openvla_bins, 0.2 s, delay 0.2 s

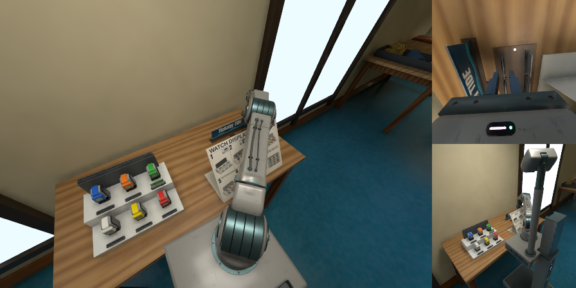R 208 -111 1054, 0 68 74, 54 62 -57, 22. Base. Camera 788, 0 -67 -74

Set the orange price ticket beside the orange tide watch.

128 128 128 128 128 128 51 128 128 128
